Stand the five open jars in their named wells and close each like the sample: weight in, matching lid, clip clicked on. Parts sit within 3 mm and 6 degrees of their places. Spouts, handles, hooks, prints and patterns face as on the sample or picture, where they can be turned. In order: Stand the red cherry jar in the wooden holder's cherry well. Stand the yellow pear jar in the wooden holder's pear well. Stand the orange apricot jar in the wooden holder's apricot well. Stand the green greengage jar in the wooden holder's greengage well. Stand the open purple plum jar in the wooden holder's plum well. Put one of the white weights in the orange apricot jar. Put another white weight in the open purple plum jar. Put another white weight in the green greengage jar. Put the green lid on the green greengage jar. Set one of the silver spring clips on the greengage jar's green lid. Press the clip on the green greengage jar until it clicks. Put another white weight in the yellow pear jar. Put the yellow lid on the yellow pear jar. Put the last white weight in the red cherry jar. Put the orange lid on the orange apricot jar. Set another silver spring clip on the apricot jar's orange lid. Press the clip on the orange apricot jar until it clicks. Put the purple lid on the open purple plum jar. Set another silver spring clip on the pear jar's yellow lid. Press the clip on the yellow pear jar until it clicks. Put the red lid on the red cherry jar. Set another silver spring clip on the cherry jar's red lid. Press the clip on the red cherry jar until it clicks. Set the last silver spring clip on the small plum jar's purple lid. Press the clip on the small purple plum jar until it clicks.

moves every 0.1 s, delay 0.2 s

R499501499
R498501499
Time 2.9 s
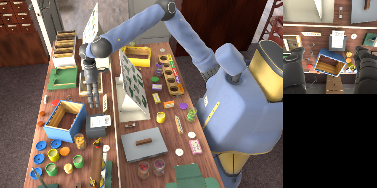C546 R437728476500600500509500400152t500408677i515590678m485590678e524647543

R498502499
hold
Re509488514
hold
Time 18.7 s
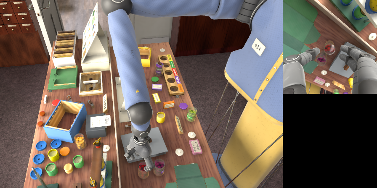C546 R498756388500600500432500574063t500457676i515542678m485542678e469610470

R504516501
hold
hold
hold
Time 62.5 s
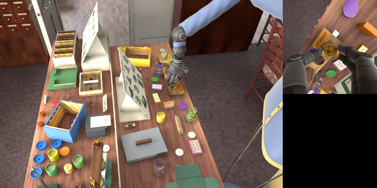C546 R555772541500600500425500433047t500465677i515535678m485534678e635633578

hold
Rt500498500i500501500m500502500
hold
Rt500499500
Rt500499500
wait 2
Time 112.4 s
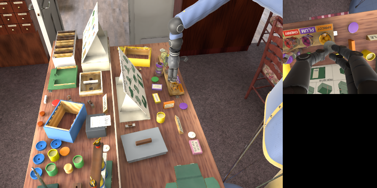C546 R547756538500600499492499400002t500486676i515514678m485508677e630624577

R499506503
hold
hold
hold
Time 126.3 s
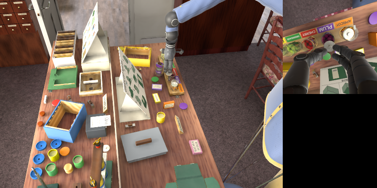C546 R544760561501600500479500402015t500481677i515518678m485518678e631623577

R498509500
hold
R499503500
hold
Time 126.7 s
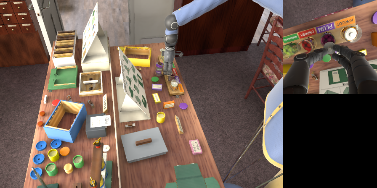C546 R544763561500600500479500402014t500481677i515518678m485518678e630624577

Ri500501500
hold
hold
Rt500499500
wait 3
Rt500500501i500500501m500498500
Rt500504500i500496500m500495500
hold
Rt500505500i500495500m500499500
Rt500499500i500496500
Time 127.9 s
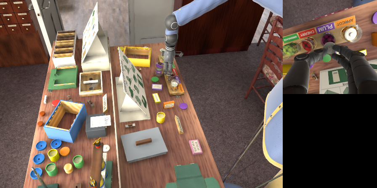C546 R544763561500600500479500402009t500483676i515515678m485515679e630624577

Rt500500499i500499500m500498499
Rt500503499i500498499m500496499
Ri500499499
Rt500504499
Rm500497499
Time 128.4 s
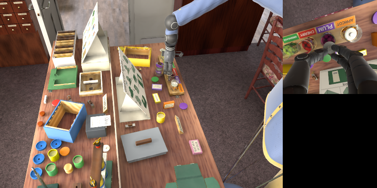C546 R544763561500600500479500402007t500484676i515513678m485514678e630624577

hold
R499503500500500500500
R499502500
R499500500
R501500500
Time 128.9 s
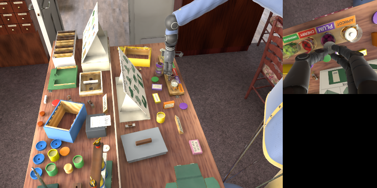C546 R544763561500600500479500402006t500485676i515514678m485513678e631625577

R504499501t500501500
R504500501
R502500500
Rt500502499
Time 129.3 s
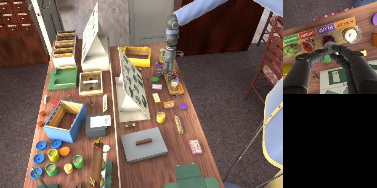C546 R546762561500600500479500402005t500485676i515514678m485511677e632624578

R498501500
hold
hold
hold
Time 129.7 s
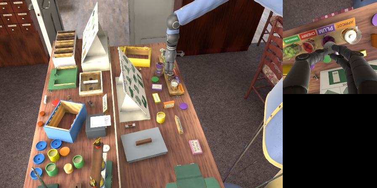C546 R546762561500600500479500402005t500485676i515514678m485511677e632624578

R503501501e523491505
R506501503
R507502503
R506502502
R503502501
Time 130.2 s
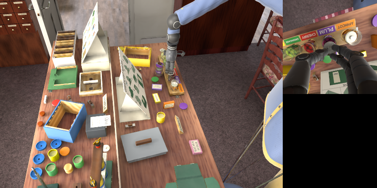C546 R548762562500600500479500402005t500485676i515514678m485511677e634623578

R500502501
R498504500
R498505500i500497499
R499505500
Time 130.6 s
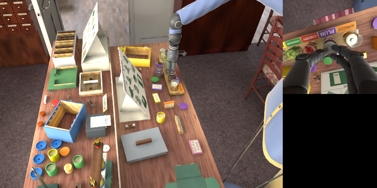C546 R550763562500600500479500402005t500485676i515514678m485511677e635623578

R499504500
hold
R498502500
hold
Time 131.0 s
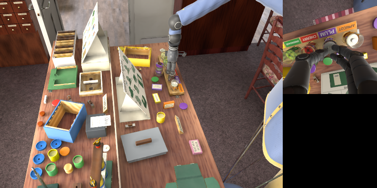C546 R550764562500600500479500402005t500485676i515514678m485511677e635624578

Rt500502499
hold
Rt500501500i500499500
Rt500499500i500501500m500501500
Rt500497500i500502500m500503500
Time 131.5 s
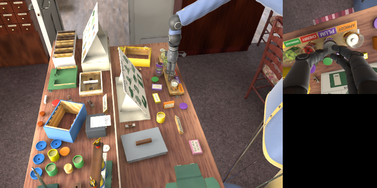C546 R549764562500600500479500402005t500485676i515514678m485511677e635624578

Rt500497500i500503500m500504500
Rm500505500
Rt500498500
Rm500503501
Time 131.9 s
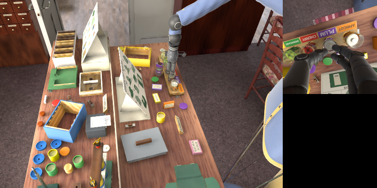C546 R549764562500600500479500402011t500482676i515517678m485514677e635624578

Rm500502501
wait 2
R499497500m500501500
R498491497
R494486487
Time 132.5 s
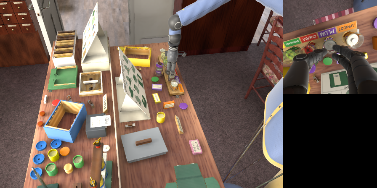C546 R550763562500600500479500402014t500481676i515518678m485517678e635624578

R491485475
R486489461500500500500e503491501
R483496452e494494499
R481500446e487498497
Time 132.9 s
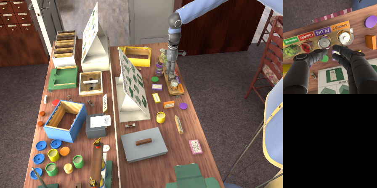C546 R546757552500600500479500402014t500481676i515518678m485518678e632622578

R482503447e485501496
R481503447e485501496
R482502447e482502494
R481502446499501501500e479500492
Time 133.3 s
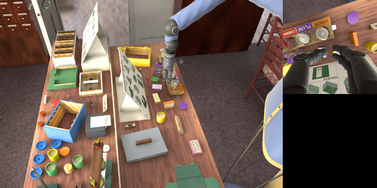C546 R539757530500600501479501402014t500481676i515518678m485518678e618623574

R480503447
R478503447
R476502448e472502487
R474502450500501501500e468500483
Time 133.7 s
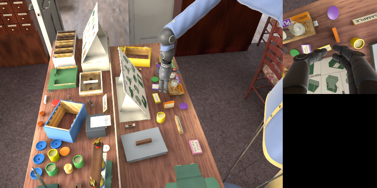C546 R530757507499600500478500402014t500481676i515518678m485518678e602626568

R472503451e469500483
R469503452e467500480
R467503454
R464502455
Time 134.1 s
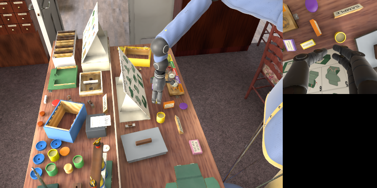C546 R519758487498600500477500403014t500481676i515518678m485518678e583628557

R462502457499501501500
R460503460e469498473
R459503461
R456504463500500501500
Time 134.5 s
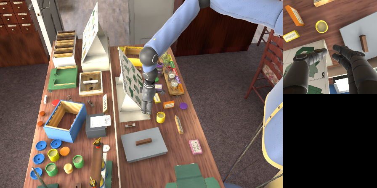C546 R503758469498600499476499403014t500481676i515518678m485518678e566631543

R454506464
R454507467
R452508468500501501500e474500466
R452509469e475498465
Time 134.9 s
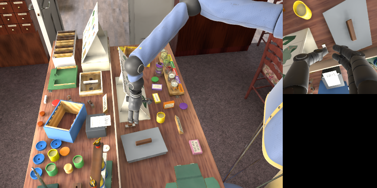C546 R485760454498600499476499403014t500481676i515518678m485518678e551635527

R452510469
R454513470
R454516470
R456522472
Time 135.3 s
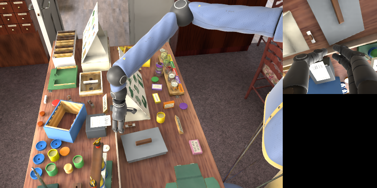C546 R465763441497600499475498403014t500481676i515518678m485518678e539638507

R460527475501501502500
R469529481e490509471
R478527487e495506482
R488521494
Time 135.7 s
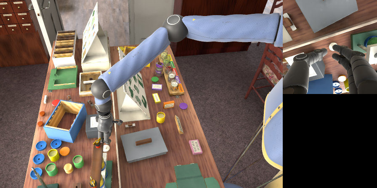C546 R449772431497600499474498403014t500481676i515518678m485518678e531645486

R494515498
R496509500
hold
hold
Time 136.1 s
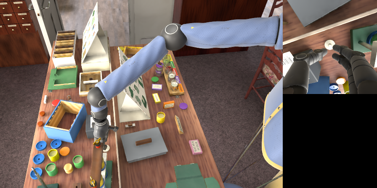C546 R446778429496600500474499403014t500481676i515518678m485518678e530649481

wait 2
R497508499
R496514499
R497520499
R497522499
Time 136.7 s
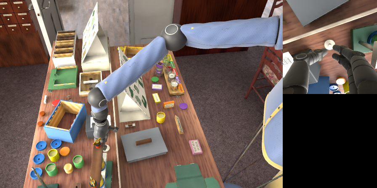C546 R446779429495600500475498403014t500481676i515518678m485518678e530651480

R498519499
R498513499
R498508499
Rt500499501
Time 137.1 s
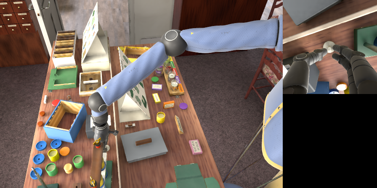C546 R446786429496600500474499403014t500481676i515517678m485518678e530655477

Ri500502501
hold
hold
R498505500
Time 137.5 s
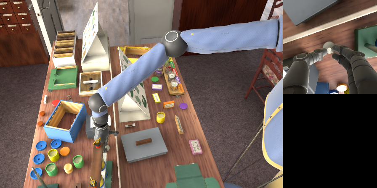C546 R445786429496600500474499403014t500481676i515517678m485518678e530655477

R498504500t500503501i500498501m500496500
Rt500504500i500496500m500495500
R498504499t500505500i500495500m500495500
R498504499t500499500i500495500m500495500
Rt500498500i500501500m500495500
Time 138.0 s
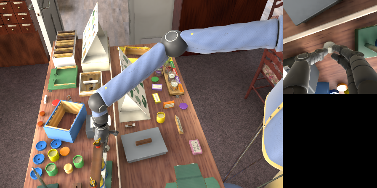C546 R445786429496600500474499403007t500484676i515514678m485514678e530655477

Ri500501500m500495500
Rt500501500i500499500m500499500
Rt500504499i500496499m500499499
hold
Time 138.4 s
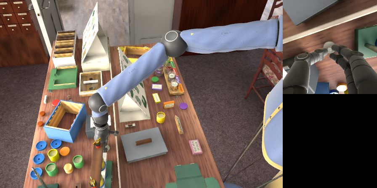C546 R446786429495600500474499403005t500483676i515513678m485509678e530655477

Rt500504499m500499499
hold
hold
R498499499
R498492500
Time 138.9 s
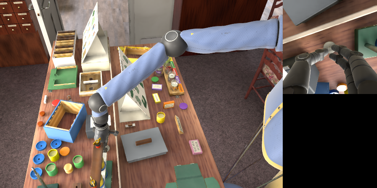C546 R446786429495600500474499403003t500485676i515513678m485508677e530655477

R500480501
R504471504e503467534
R513464510
R523461515
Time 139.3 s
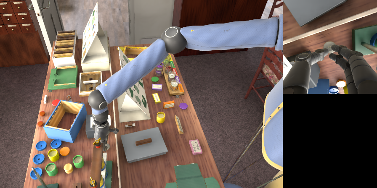C546 R447778430495600500474499403003t500485676i515513678m485508677e530649483

R531464521
R535470524
R538476527
R538477529e528473557
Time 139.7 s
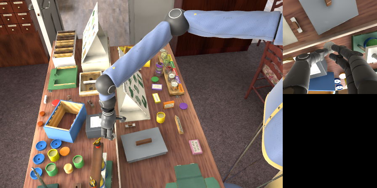C546 R460762438495600500474499403003t500485676i515513678m485508677e536638503

R538480531e529475553
R537481533e532475552
R535481535e534475550
R534482537
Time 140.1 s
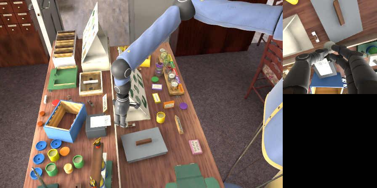C546 R476752451494600500474499403003t500485676i515513678m485508677e547630523

R532482539
R530484541
R527487543e543479543
R526491545e544481541
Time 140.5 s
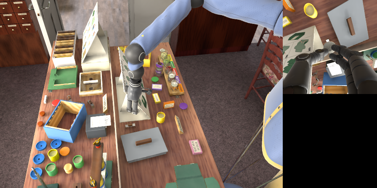C546 R491743467495600500474499403003t500485676i515513678m485508677e562624540

R524497549e546486540
R523505550e548492537
R518503551e548491535
R516505551500500499500e546491531
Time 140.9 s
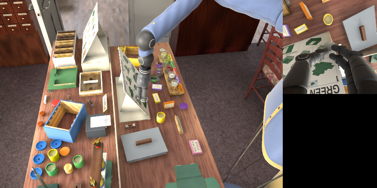C546 R503741487495600500474498403003t500485676i515513678m485508677e578621554

R516509551e548496530
R513505553e548491527
R515509553e548493526
R513504553
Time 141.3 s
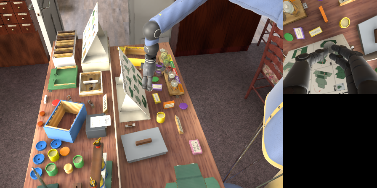C546 R511744509496600499474498403003t500485676i515513678m485508677e593620564

R515509552
R513506553
R513507552e545494519
R513507553e544492517
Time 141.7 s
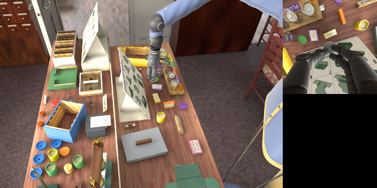C546 R517745531496600499475498403003t500485676i515513678m485508677e607620570

R514506553e545492516
R513505553
R514508553
R513506553
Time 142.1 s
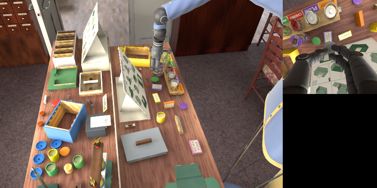C546 R524747554496600499475498403003t500485676i515513678m485508677e618619574

R514506554e540494511
R514506553e536492510
R513506552
R514506553501500499500
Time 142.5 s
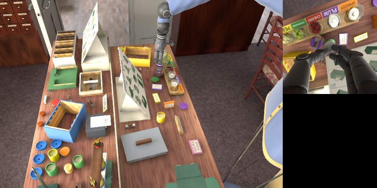C546 R530749576495600499475498403003t500485676i515513678m485508677e626619576

R514508552
R512510549
R509513538
R506515527e522499504
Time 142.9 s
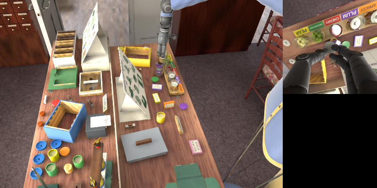C546 R537752598496600499475498403003t500485676i515513678m485508677e630621577

R503514515e519498505
R500510507e519498505
R499506502i500495499e521496505
hold
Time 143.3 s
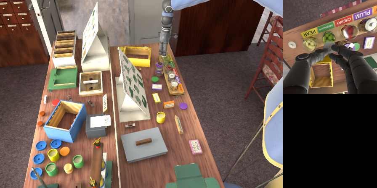C546 R539757606496600499475498403003t500485676i515513678m485508677e629623577

hold
hold
hold
R504503500
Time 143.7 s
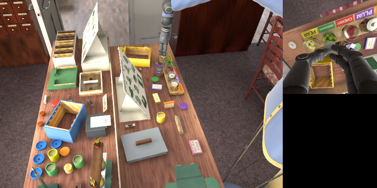C546 R539757606496600500475499403003t500485676i515513679m485508677e629623577

R510506499
R512512499
R509516499499500500500
R505515499
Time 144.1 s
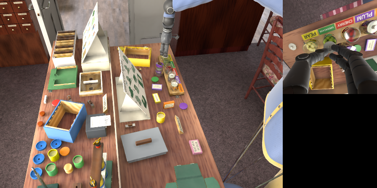C546 R543760605496600500475499403003t500485676i515513679m485508677e632624578

R500510500
R499506500
R499503500
hold
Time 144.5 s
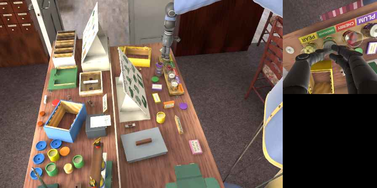C546 R544764605496600499475498403003t500485676i515513679m485508677e632626577

hold
hold
hold
R498501501
hold
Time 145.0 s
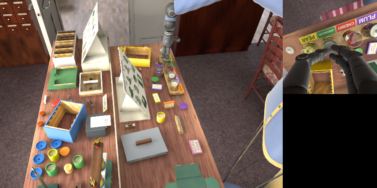C546 R545764605496600499475498403003t500485676i515513679m485508677e632626577

R499501501
hold
hold
Rt500502499i500496498m500499500
Rt500501500i500499500m500499500
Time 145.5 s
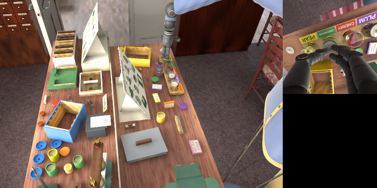C546 R545764605496600499475498403003t500485676i515513679m485508677e632626577

Rt500499500i500501500m500501500
Rt500498500i500502500m500503500
Rt500495500i500506500m500509501
Rt500496500m500509501
